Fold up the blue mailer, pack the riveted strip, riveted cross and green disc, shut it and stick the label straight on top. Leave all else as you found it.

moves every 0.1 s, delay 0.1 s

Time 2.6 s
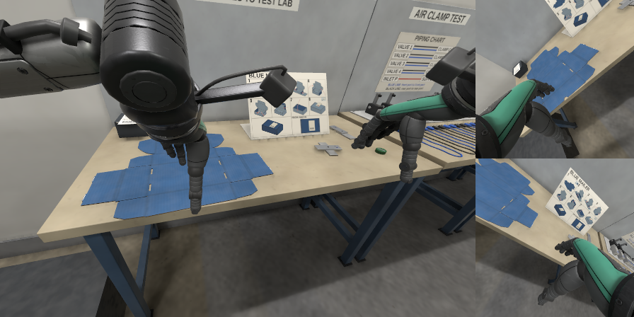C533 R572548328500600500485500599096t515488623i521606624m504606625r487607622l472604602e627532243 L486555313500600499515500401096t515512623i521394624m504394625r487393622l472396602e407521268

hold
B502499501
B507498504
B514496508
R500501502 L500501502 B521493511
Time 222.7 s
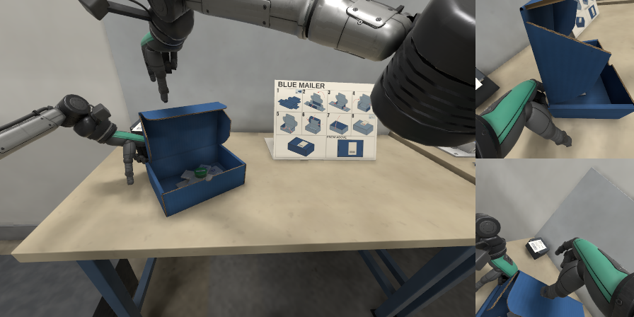C533 R454529369484596525448471580053t515500625i515593625m507543575r490541566l479539560e543506290 L442586360530591472445493417072t515512623i515394624m506456574r490460566l478461560e407548271

R511514485501500501500
R512515483502500502500
R509516486
R506516492499500499500
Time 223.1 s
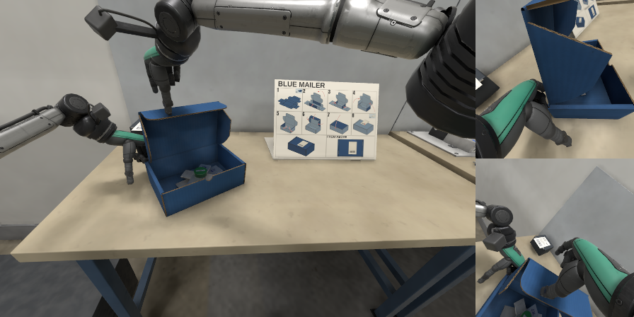C533 R457534363483595525446469579053t515500625i515593625m507543575r490541566l479539560e552504290 L442586360530591472445493417072t515512623i515394624m506456574r490460566l478461560e406548271

R501516499495500497500
R498515503493500495500
R496511506491500494500
R495509507491500493500
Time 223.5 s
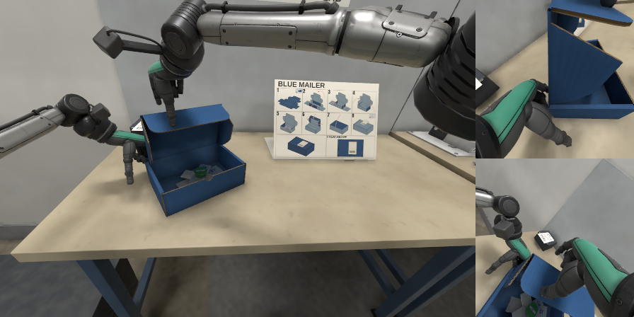C533 R459541361486597521446475580053t515500625i515593625m507543575r490541566l479539560e553506291 L442586360530591472445493417072t515512623i515394624m506456574r490460566l478461560e406548271

R494507507492500494500
R495507506493500495500t499500499
hold
hold
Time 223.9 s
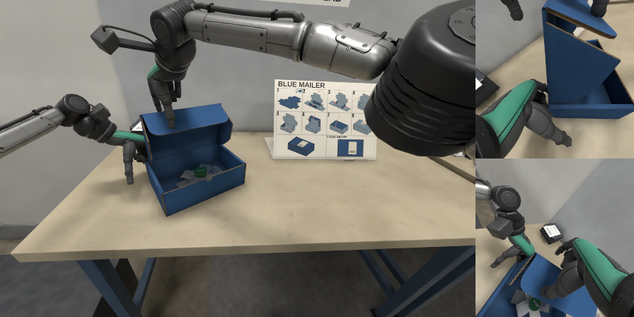C533 R457544364494599508444490582054t515499624i515593625m507543575r490541566l479539560e543510292 L442586360530591472445493417072t515512623i515394624m506456574r490460566l478461560e407548271

Rt500501500
hold
Rt500501501
hold
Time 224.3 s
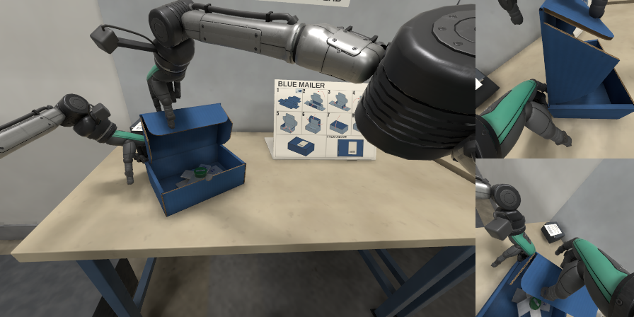C533 R457544364495600508444491582053t515500624i515593625m507543575r490541566l479539560e542511292 L442586360530591472445493417072t515512623i515394624m506456574r490460566l478461560e406548271

Rt500502501
R500501501
hold
hold
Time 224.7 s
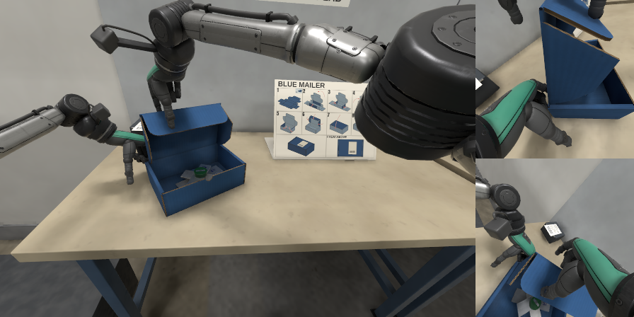C533 R457545364495600508444491582053t515500625i515593625m507543575r490541566l479539560e542511292 L442586360530591472445493417072t515512623i515394624m506456574r490460566l478461560e406548271

R500500500
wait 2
R501501498498500499500t500505500i500494500
R502503496497500498500t500510500i500489500
R502503495t500510500i500488500
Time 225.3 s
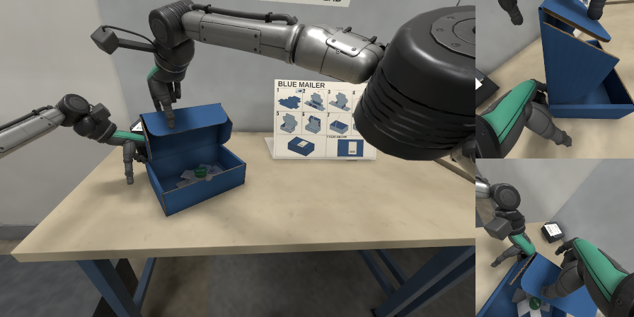C533 R457545364495600507444492582051t515501625i515592625m507543575r490541566l479539560e542511292 L442586360530591472445493417072t515512623i515394624m506456574r490460566l478461560e406548271

R503502495501500500500t500510500i500489500
R504500495503500502500t500505500i500495500e512491499
R504501495503500502500t500499500i500499500
R504501495502500502500t501508499i501491499m500500498r500500499l500500499
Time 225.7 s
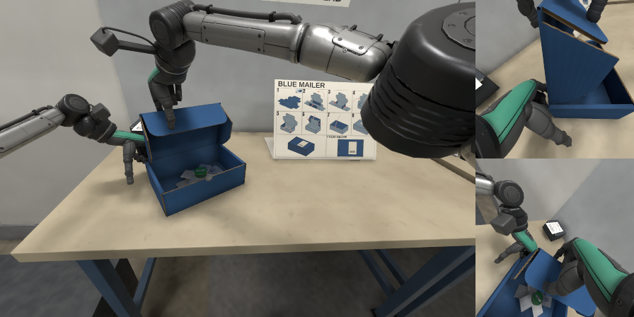C533 R458545362496600507444492582034t514512625i515578625m507543575r490541566l479539560e544510292 L442586360530591472445493417072t515512623i515394624m506456574r490460566l478461560e406548271

R503501495502500502500t501520497i502478496m500500497r500500497l500500497
R504501495503500502500t503534492i504467490m500500497l501500497
R503502494503500502500t500501500i499505500m500500501r500499501l500500501
R504501494503500502500t500492501i499515502r500500502l500500502
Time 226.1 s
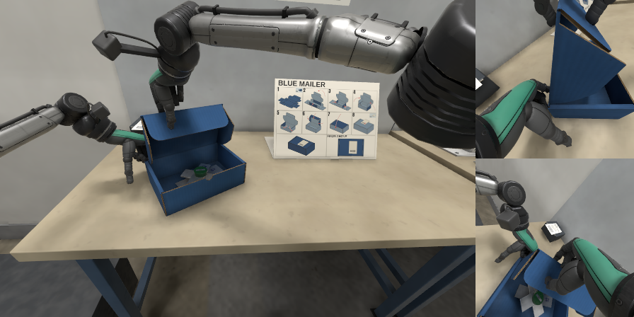C533 R459546360493599510444487582013t515525623i516563623m507543572r490541563l479539557e549507291 L442586360530591472445493417072t515512623i515394624m506456574r490460566l478461560e406547271

R504501493503500502500t499485503i498520503
R507505490507500505500t500489502i500508501r500500501
R510510486511500508500i500500501
R514514482514499510500i500497500
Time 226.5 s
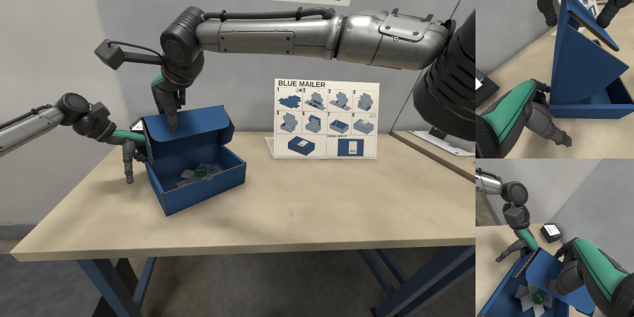C533 R461547357489598517445480581031t515516625i515579626m507543574r490541566l479539559e555505290 L442586360530591472445493417072t515512623i515394624m506456574r490460566l478461560e406547271

R514516480515499511500
R512519480515499511500t500501499i500498499e529504498
R510520482515499512500t500507499i501493499e528516504
R509521483516499512500t501518497i502483497m500500498r500500498l500500498e526529510
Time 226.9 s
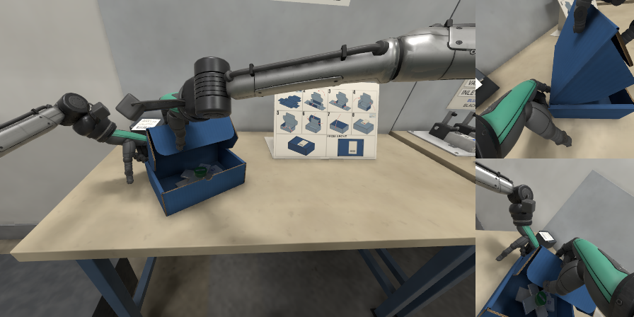C533 R466552351476590537450456574033t515512625i515578626m507543574r490540566l479539559e569503288 L442586360530591472445493417072t515512623i515394624m506456574r490460566l478461560e406548271

R507522484516499512500t502529494i503472493m500500497r500500497l501500497e521537513
R506521486515499511500t503529492i504471491m500500497e516540513
R505520488514499511500t501513497i502485496m500500497r500500497l501501497e512538510
R505518491513500510500t500506499i501491499m500500497r500500497e507535509
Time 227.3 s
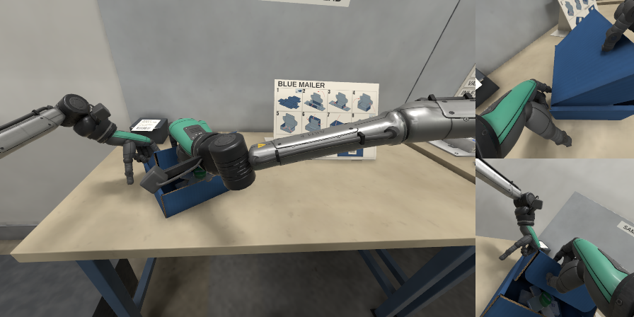C533 R469560346463575555458433561007t516530622i516562623m507543571r490540563l479539557e578516292 L442586360530591472445493417072t515512623i515394624m506456574r490460566l478461560e406548271

R504516493511500508500t499500501i500498501m500500497l500500498e502529507
R502510497506500505500t499498501i499501501m500500497r500500497l500500498
R500505500t500497501i500502501m500500497l500500498
Rt500496501i500503500r499501498
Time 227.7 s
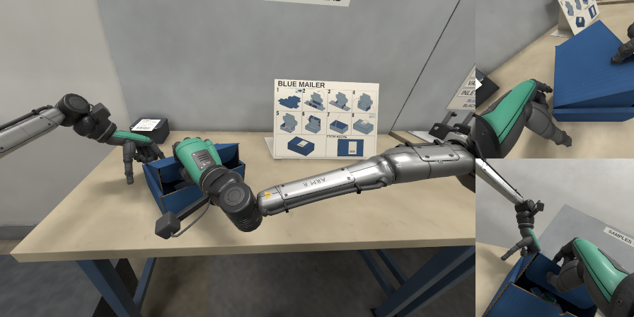C533 R470565343455561565465421550008t515530623i516562624m507543568r491540560l479540554e580526294 L442586360530591472445493417072t515512623i515394624m506456574r490460566l478461560e406548271

Rt500495501i500502500m500501499r499502500l500501500
Rt500495501i500501500m500501502l500500501
R500501502501500500500i499501501m500500503r500500502l500500502
R502503500503499501500i499501500m500500504r500499503l500499503
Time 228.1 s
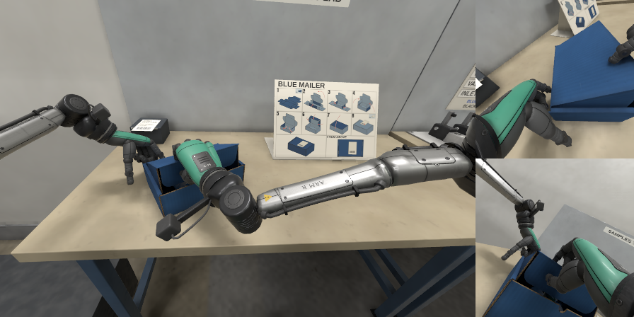C533 R470566343455561565466421551015t515525624i516566625m507544566r490541559l479540553e580527294 L442586360530591472445493417072t515512623i515394624m506456574r490460566l478461560e407548271

R503507498i500501500r500499503
R504508497497499498500t500498500m499500503r500500503l501500503
R504506497490500493500
R505503496484500488500i500499500m500500502r500500502e500472493
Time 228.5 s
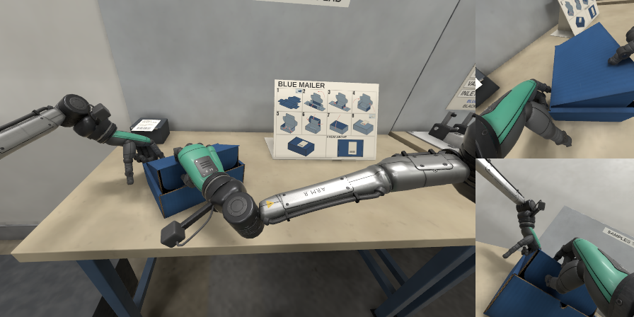C533 R471568343454561565465421550019t516523624i515569625m507544570r490541562l478539556e582529294 L442586360530591472445493417072t515512623i515394624m506456574r490460566l478461560e406548271

R505502496480501484500l500500501e495460490 Le499498500
R504501497478501483500m500500501e491457488
R503498499478501484500t499496500i499506499m500500502r500500502l500500502e484455486
R503503498480501486500
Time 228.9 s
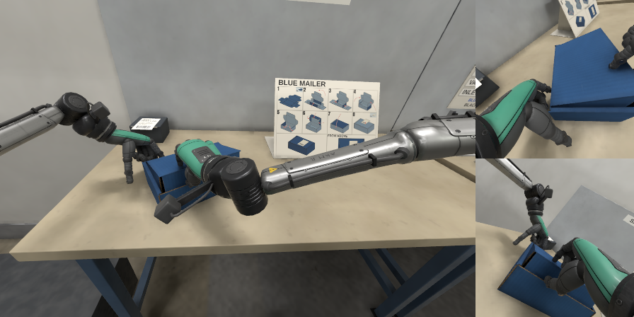C533 R473570340468582547452443567021t516522624i515571626m507544572r490541564l479540558e580515290 L442586360530591472445493417072t515512623i515394624m506456574r490460566l478461560e406547271

R502503499488500491500i500506499m500500502l500499501
Ri500503500
R501501500
Ri500501501
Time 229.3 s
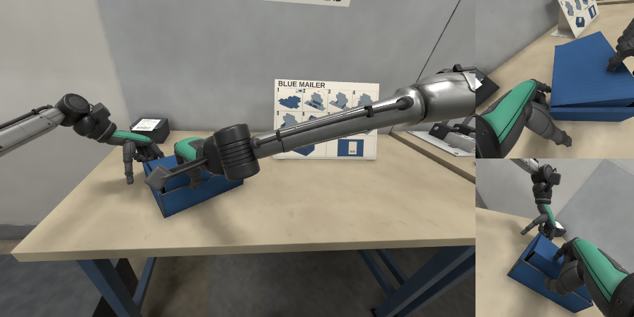C533 R474571339479593530446463575028t515518624i515578625m506544574r490541566l478539560e576506288 L442586360530591472445493417072t515512623i515394624m506456574r490460566l478461560e406547271

R500502500497500498500i500500501
R501506501490501492500i500499501e489493499
R501509501484501488500i500498500e483494501
R500509501483501488500e483498503
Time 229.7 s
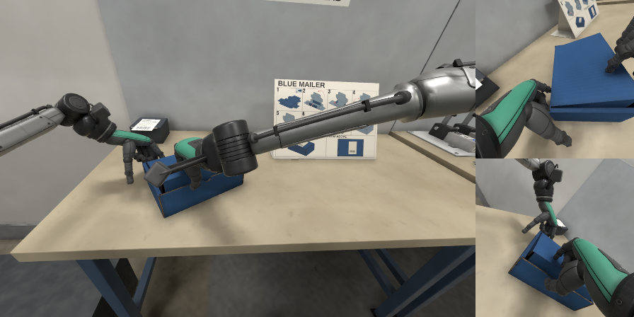C533 R474572339483595525445470578029t515517624i515579626m506544574r490541566l478539559e574504287 L442586360530591472445493417072t515512623i515394624m506456574r490460566l478461560e406547271

R500508500487500491500i500497500
R500508500492500495500i500496500
R500508499
R500506499499500499500i500496499
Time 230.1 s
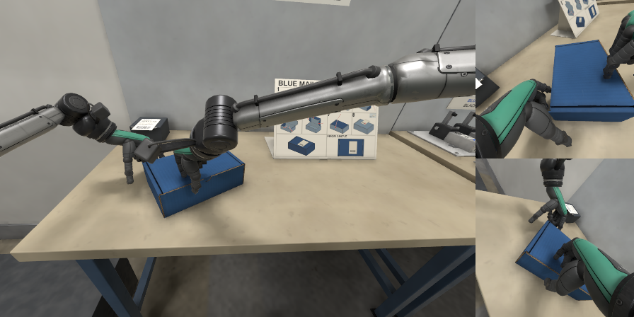C533 R475575338495600507442492581029t515517624i515578626m506544574r490541566l478539559e568504288 L442586360530591472445493417072t515512623i515394624m506456574r490460566l478461560e406547271

R501505499
Ri501496500
Ri501495500
hold
R501505499i501495500
